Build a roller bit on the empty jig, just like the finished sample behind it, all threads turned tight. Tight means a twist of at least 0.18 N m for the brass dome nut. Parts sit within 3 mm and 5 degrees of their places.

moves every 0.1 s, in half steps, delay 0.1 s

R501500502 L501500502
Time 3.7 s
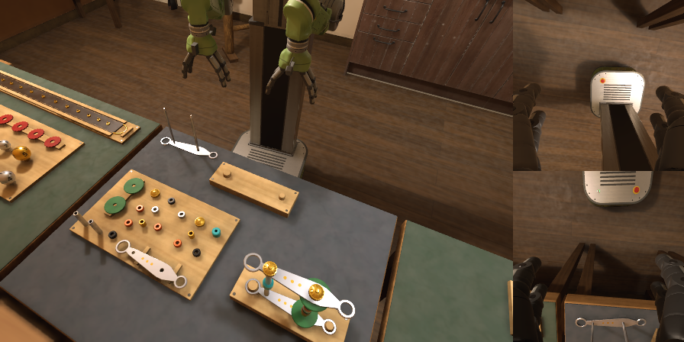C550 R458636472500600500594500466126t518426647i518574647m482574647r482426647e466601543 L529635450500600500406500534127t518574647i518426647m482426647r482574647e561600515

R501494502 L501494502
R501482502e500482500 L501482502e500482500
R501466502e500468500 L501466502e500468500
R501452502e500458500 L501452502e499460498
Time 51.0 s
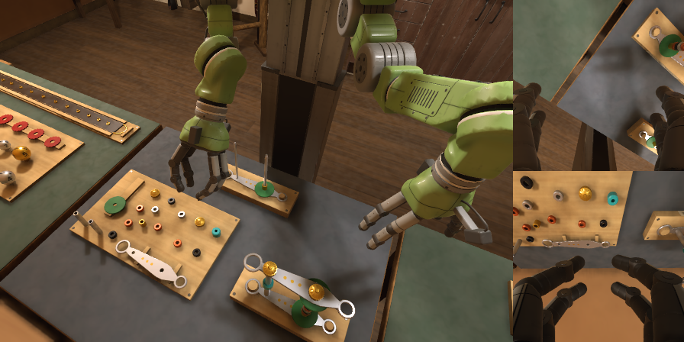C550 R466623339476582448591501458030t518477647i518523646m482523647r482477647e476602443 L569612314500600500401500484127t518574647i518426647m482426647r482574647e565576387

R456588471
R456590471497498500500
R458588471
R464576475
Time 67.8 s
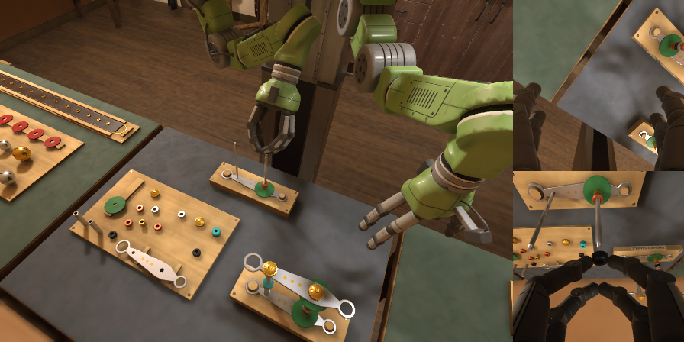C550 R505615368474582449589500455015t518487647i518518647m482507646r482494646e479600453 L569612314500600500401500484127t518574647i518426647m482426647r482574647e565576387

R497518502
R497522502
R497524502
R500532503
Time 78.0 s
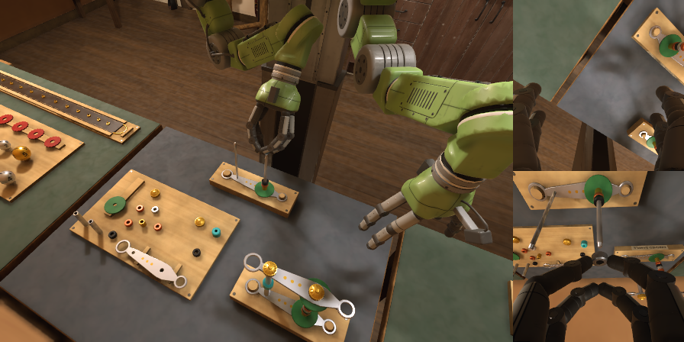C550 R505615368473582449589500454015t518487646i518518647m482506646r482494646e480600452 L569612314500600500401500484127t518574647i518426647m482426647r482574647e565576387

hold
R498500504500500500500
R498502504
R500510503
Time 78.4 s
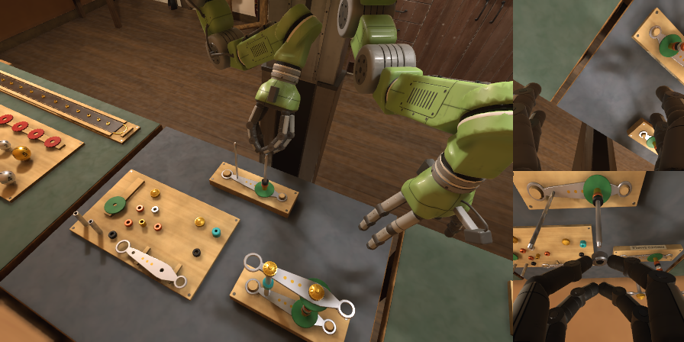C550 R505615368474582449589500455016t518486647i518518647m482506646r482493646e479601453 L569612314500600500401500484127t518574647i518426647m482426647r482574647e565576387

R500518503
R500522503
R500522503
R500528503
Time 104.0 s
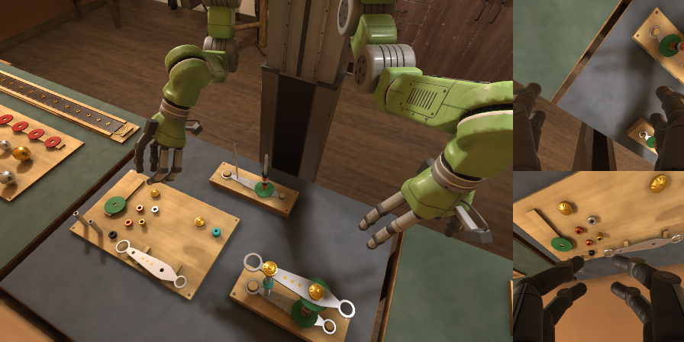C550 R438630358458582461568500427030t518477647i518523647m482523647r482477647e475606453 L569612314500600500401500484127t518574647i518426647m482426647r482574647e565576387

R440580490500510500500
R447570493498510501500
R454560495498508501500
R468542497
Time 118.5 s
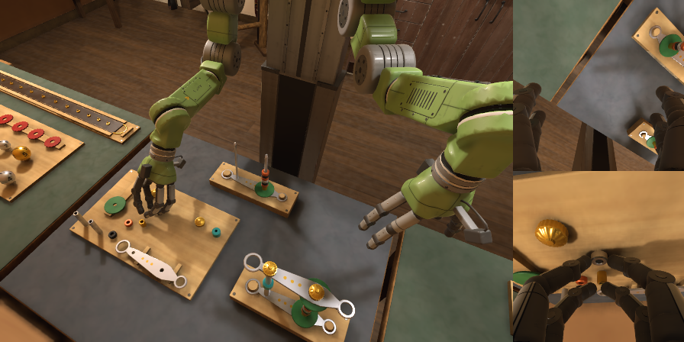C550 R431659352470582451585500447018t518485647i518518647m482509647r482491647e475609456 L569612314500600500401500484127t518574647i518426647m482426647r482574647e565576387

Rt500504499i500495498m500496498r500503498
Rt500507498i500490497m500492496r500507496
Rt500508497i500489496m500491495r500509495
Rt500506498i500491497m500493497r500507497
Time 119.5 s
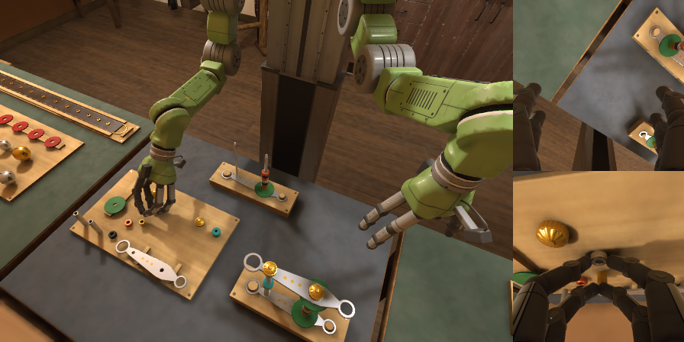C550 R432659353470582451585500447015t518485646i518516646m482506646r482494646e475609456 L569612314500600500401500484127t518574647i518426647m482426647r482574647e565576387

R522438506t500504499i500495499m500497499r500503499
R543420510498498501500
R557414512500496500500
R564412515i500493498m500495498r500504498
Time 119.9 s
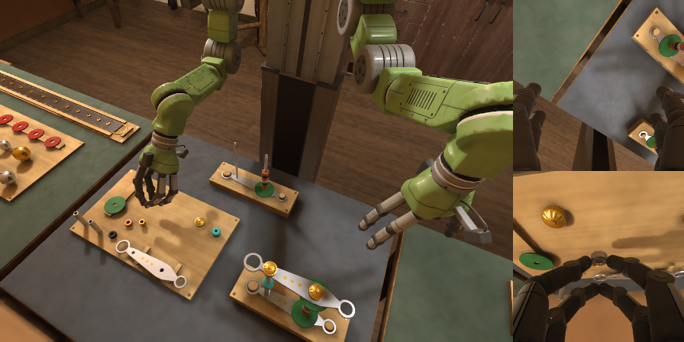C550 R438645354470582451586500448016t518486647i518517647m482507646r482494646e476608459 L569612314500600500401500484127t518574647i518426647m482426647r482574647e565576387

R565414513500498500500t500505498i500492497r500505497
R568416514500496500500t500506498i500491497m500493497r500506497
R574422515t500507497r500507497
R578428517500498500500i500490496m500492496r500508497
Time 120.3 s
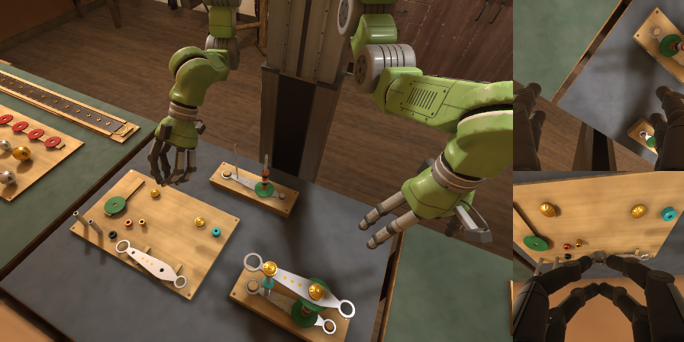C550 R452626357471582450587500450015t518486647i518517647m482506646r482494645e475606458 L569612314500600500401500484127t518574647i518426647m482426647r482574647e565576387

R587440519500496500500
R594452522
R600470522502496499500
R605488523
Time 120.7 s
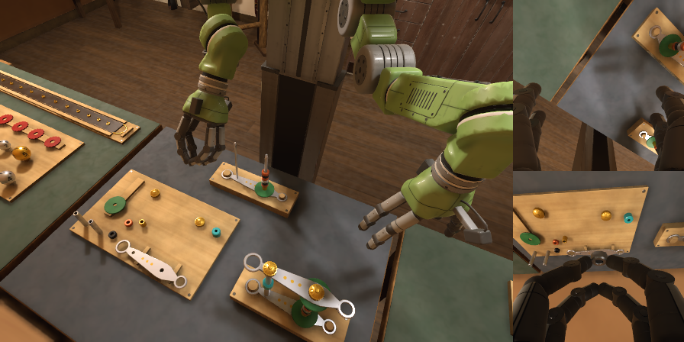C550 R469616360471581449587500451015t518486646i518516646m482506646r482494646e475605457 L569612314500600500401500484127t518574647i518426647m482426647r482574647e565576387

R607498522
R604502522499496498500
R596504520
R580504520
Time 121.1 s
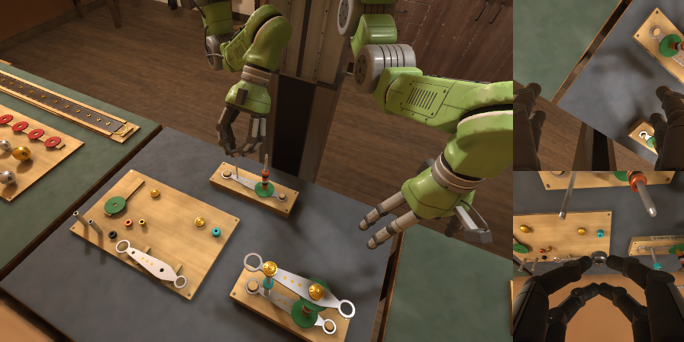C550 R491614365473581449588500453015t518486646i518516646m482506646r482494646e477604454 L569612314500600500401500484127t518574647i518426647m482426647r482574647e565576387

R558502514502498499500i500492497m500494497r500506497
R534500509t500505498i500493498m500495498r500505498
R515500506t500503499i500495499m500497499r500503499
hold
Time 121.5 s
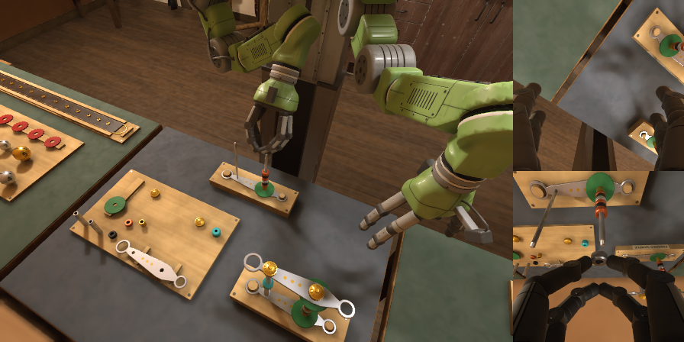C550 R505615367473582449589501454015t518486646i518517646m482506646r482494646e480603451 L569612314500600500401500484127t518574647i518426647m482426647r482574647e565576387

hold
hold
R500508503
R501518502
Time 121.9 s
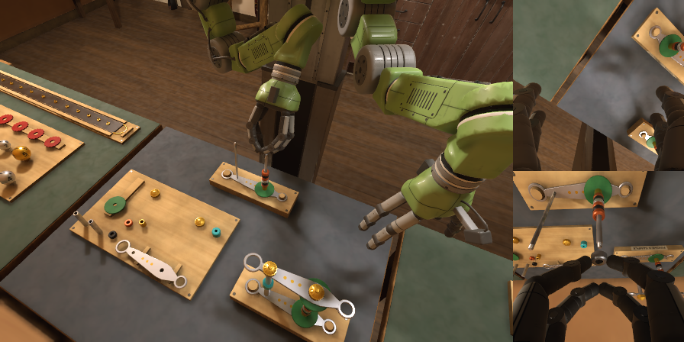C550 R505615368474582449589500454016t518486647i518517647m482507646r482494646e480603451 L569612314500600500401500484127t518574647i518426647m482426647r482574647e565576387

R501522502
R500522503
R498528504
R498538504
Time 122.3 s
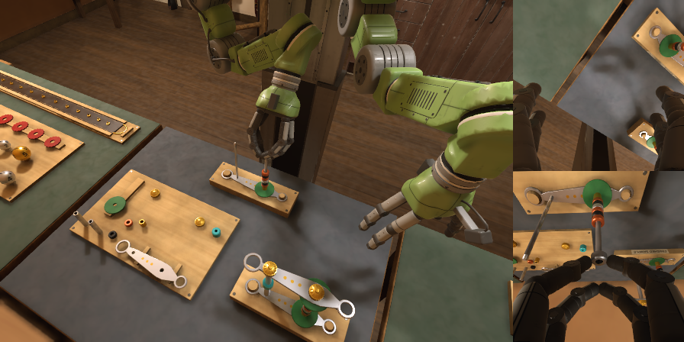C550 R505620367474582449589500454016t518486647i518517647m482507646r482494646e479604453 L569612314500600500401500484127t518574647i518426647m482426647r482574647e565576387

R500548503
R500554503
R500542503
R500526503t500503499i500496499m500497499r500502499
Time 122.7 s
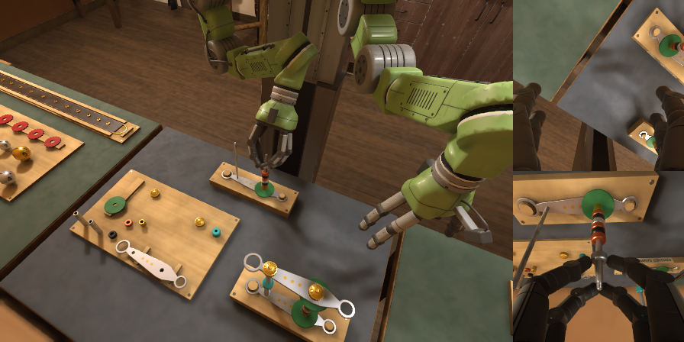C550 R505630367473582449589501454016t518486647i518517647m482507646r482494646e477606455 L569612314500600500401500484127t518574647i518426647m482426647r482574647e565576387

R500512503t500501500i500499500m500499500r500501500
Rt500499500i500501500m500501500r500499500
Rt500499500i500501500m500501500r500499500
Rt500498500i500502500m500502500r500498500
Rt500497500i500503500m500503500r500497500
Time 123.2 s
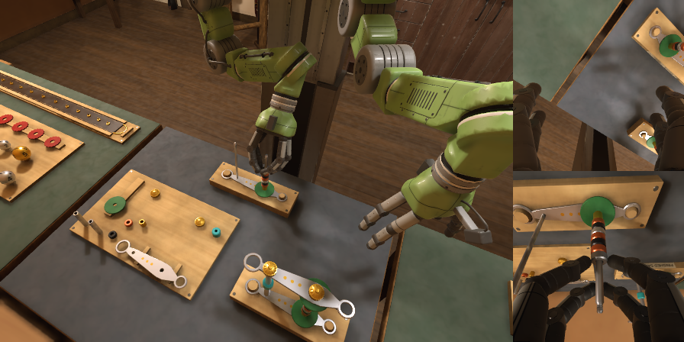C550 R505633367474582449589500454019t518484647i518519647m482508646r482492646e476607456 L569612314500600500401500484127t518574647i518426647m482426647r482574647e565576386

Rt500494500i500506500m500508500r500492500
Rt500493499i500507499m500514500r500486500
Rt500496499i500504499
Rt500498500i500500499
Ri500498500
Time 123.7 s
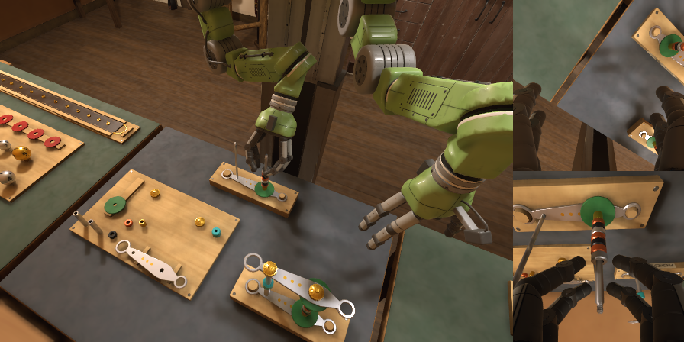C550 R505634367474582449589500454032t518477646i518525646m482519646r482481646e476607456 L569612314500600500401500484127t518574647i518426647m482426647r482574647e565576387

hold
hold
R500482503500504500500t500503500i500497500m500498500r500502500
R498460504500508500500t500504499i500496499m500495499r500504499
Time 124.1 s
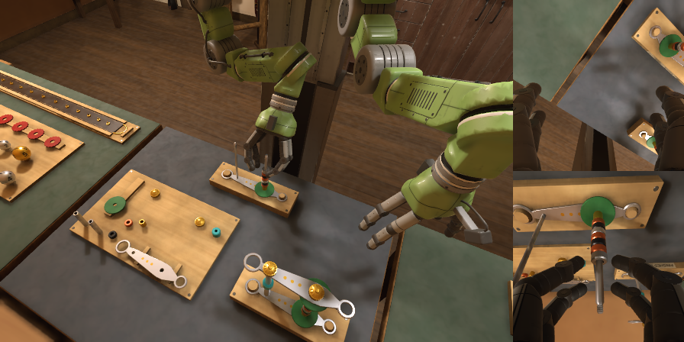C550 R505633367473582449589500454030t518477647i518523646m482523646r482478646e476607456 L569612314500600500401500484127t518574647i518426647m482426647r482574647e565576386

R500432503498512501500t500502500i500499500m500498500r500501500
R497414502500518500500t500502500i500497500m500497500r500502500
R490418500500520500500t500505498i500493498m500493498r500507498
R478434497500518500500t500501500i500499500m500499500r500501500
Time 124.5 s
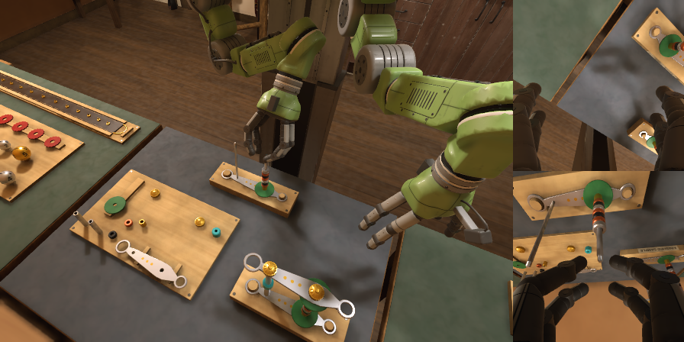C550 R505618368469582452583500445024t518480646i518520646m482519646r482480646e481604451 L569612314500600500401500484127t518574647i518426647m482426647r482574647e565576387

R450458493500520500500t500499501m500502501r500499501
R423480488500520500500
R405494484498522501500i500502501
R398498482498522501500
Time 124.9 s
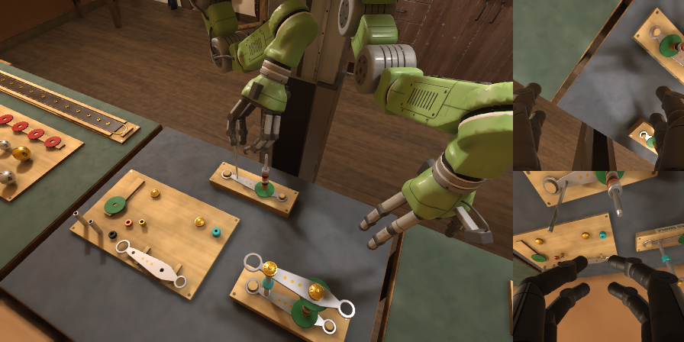C550 R492611365462582457575500434023t518480647i518519646m482519647r482481646e482601447 L569612314500600500401500484127t518574647i518426647m482426647r482574647e565576387

R396498481500522500500
R396498481500524500500
R394500480500524503500
R394498480500522503500
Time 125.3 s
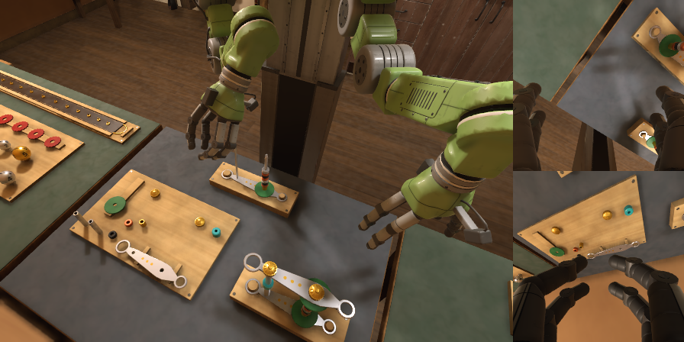C550 R469611361456582465562500422024t518480647i518520647m482520647r482481647e479601445 L569612314500600500401500484127t518574647i518426647m482426647r482574647e565576387

R396498481498522501500
R396498481498522501500
R394502480498522501500
R394506480498524501500
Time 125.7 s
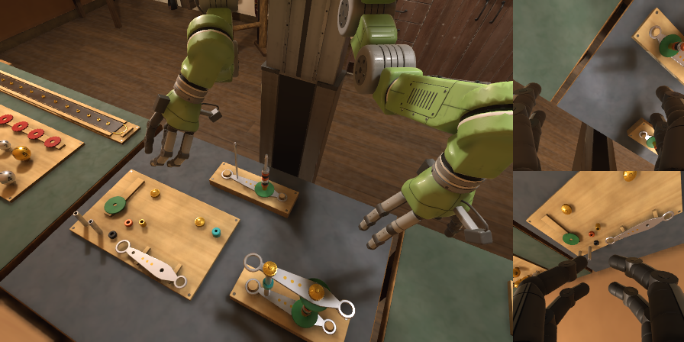C550 R443611355450582473547500411024t518480647i518520647m482520647r482480647e475601437 L569612314500600500401500484127t518574647i518426647m482426647r482574647e565576387

R401522482500524503500
R407540483500522503500
R410552483498522501500
R412556483498522501500
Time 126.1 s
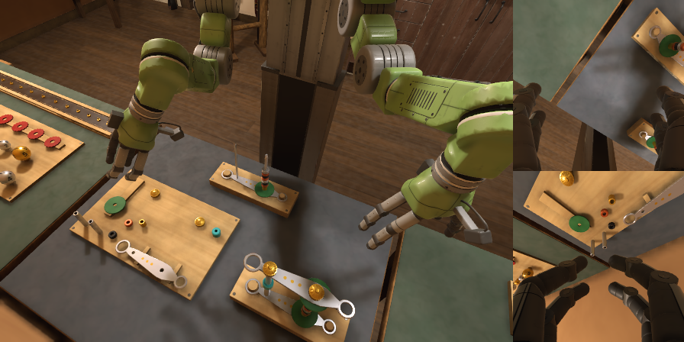C550 R425617352446582482532501405024t518480647i518520647m482520647r482480647e471601431 L569612314500600500401500484127t518574647i518426647m482426647r482574647e565576387

R414558482498522501500
R414558482497522500500
R412560483497522500500
R415558484498522501500
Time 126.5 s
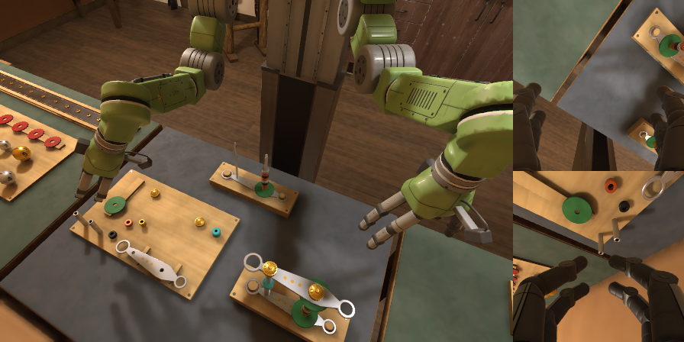C550 R405630348443582491515500401024t518480647i518520647m482520647r482480647e465600425 L569612314500600500401500484127t518574647i518426647m482426647r482574647e565576387

R424552485498518501500
R438544487498516501500
R457530493498512501500
R475518494497506500500
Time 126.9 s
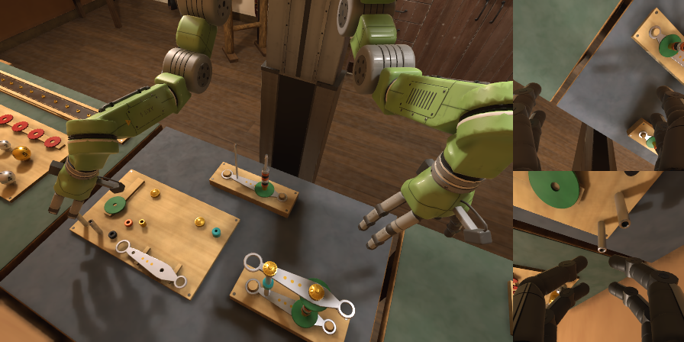C550 R389641345442582500501501400024t518480647i518520647m482520647r482480647e458597417 L569612314500600500401500484127t518574647i518426647m482426647r482574647e565576387

R489508498
hold
R501498502500500500500
hold
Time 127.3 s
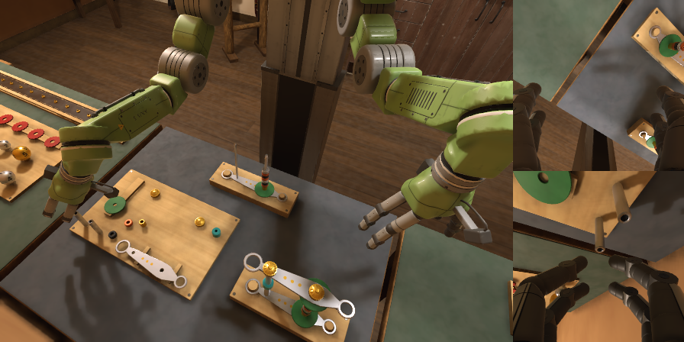C550 R387642345443582500500500400024t518480647i518520647m482520647r482480647e456595415 L569612314500600500401500484127t518574647i518426647m482426647r482574647e565576387

hold
hold
hold
R501498502
hold
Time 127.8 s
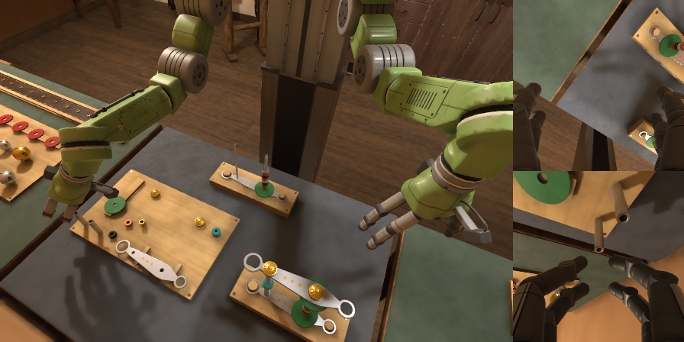C550 R387642344443582500499500400024t518480647i518520647m482520647r482480647e456595414 L569612314500600500401500484127t518574647i518426647m482426647r482574647e565576387

R501498502
R501500502
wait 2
R500510503
R501524504
R502540503
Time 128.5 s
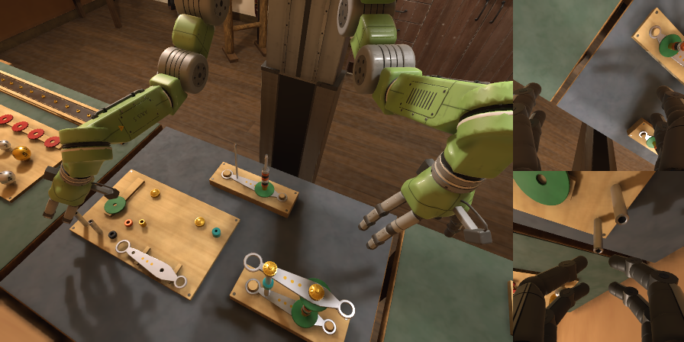C550 R387643344443582500499500400024t518480647i518520647m482520647r482480647e456595414 L569612314500600500401500484127t518574647i518426647m482426647r482574647e565576387

R501546502
R500538503
R500522503
R500510503
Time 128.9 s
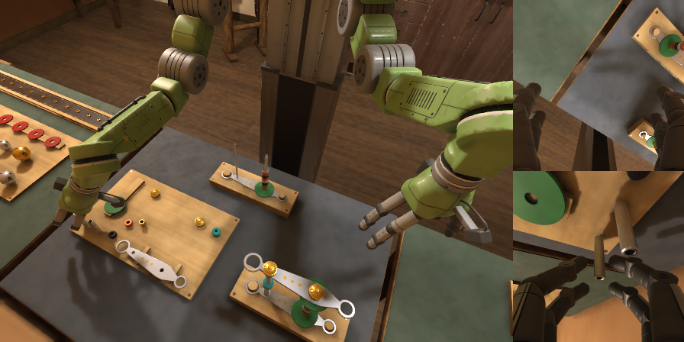C550 R387652344443582501499500400024t518480647i518520647m482520647r482480647e456595414 L569612314500600500401500484127t518574647i518426647m482426647r482574647e565576387

hold
hold
Rt500504500i500497500m500497500r500503500
R501498502t500506500i500495500m500495500r500505500
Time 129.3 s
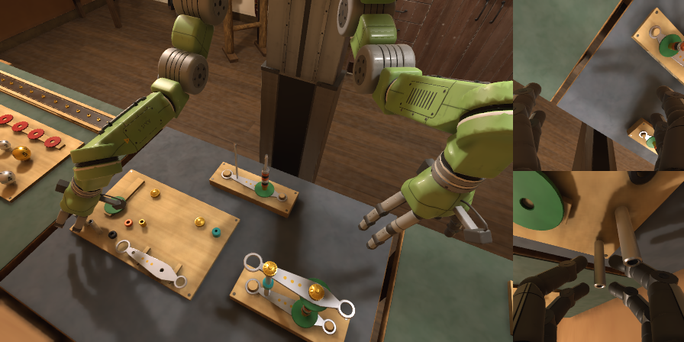C550 R387654344443582500499500400024t518480647i518520647m482520647r482480647e456595414 L569612314500600500401500484127t518574647i518426647m482426647r482574647e565576387

Rt500506500m500494500r500505500
Rt500506500i500495500m500494500r500505500
Rt500506500i500495500m500494500r500505500
Rt500506500i500495500m500494500r500505500
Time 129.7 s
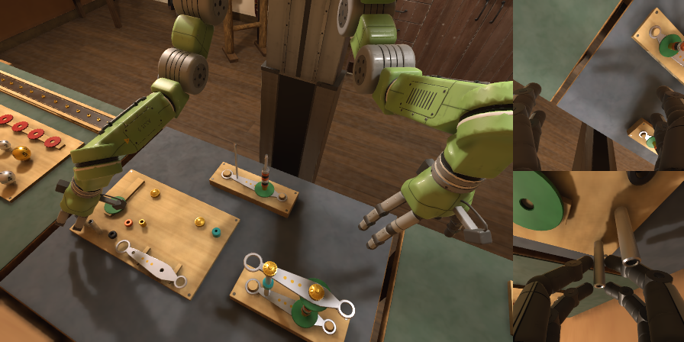C550 R387654344443582500499500400010t518488647i518514647m482513647r482487647e456595414 L569612314500600500401500484127t518574647i518426647m482426647r482574647e565576387

Rt500501500i500499500m500494500r500505500
Rt500500499i500500499m500494500r500505500
Rm500495500r500505500
Rt500503499i500497499m500498499r500501499
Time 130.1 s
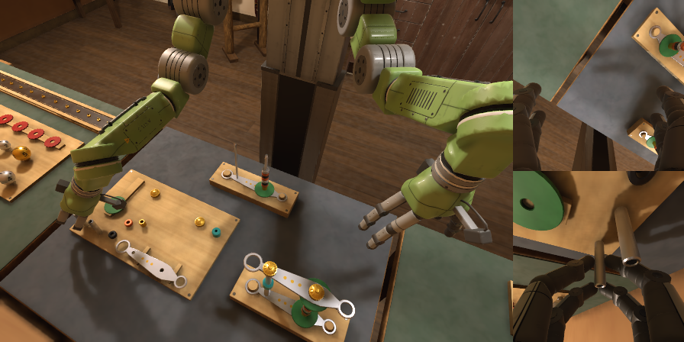C550 R387654344443582500499500400010t518489647i518515647m482507647r482492647e456595414 L569612314500600500401500484127t518574647i518426647m482426647r482574647e565576387

Rt500507498i500492498m500494497r500505497
Rt500510496i500487495m500490494r500510494
Rt500511495i500484494m500487493r500513494
Rm500488494
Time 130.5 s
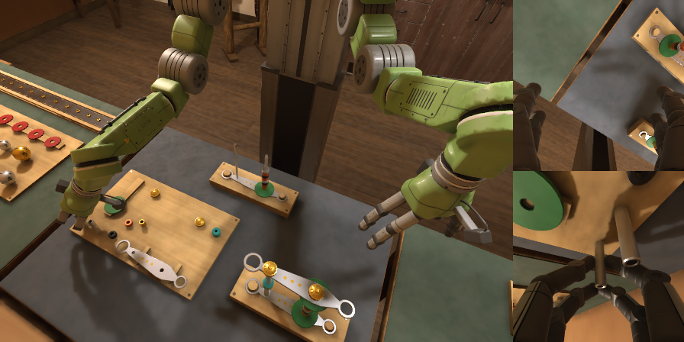C550 R387654344443582500499500400007t518490647i518514647m482505646r482493645e456595414 L569612314500600500401500484127t518574647i518426647m482426647r482574647e565576387

hold
hold
R500482503
R502464503
R506444505500498500500
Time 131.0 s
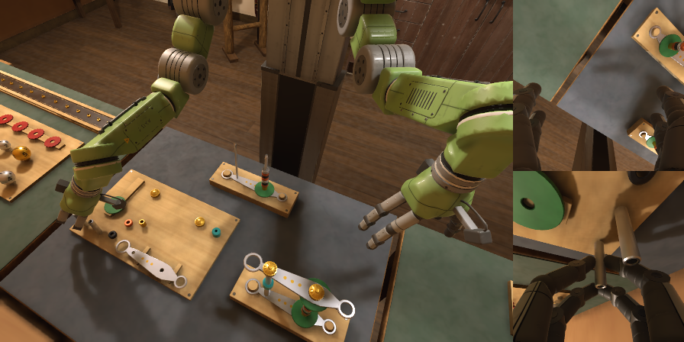C550 R387651344443582500499500400007t518491647i518513647m482505646r482493645e456596415 L569612314500600500401500484127t518574647i518426647m482426647r482574647e565576387

R516432508500494500500
R540430517500484500500
R561434524500476500500
R572434529501474502500
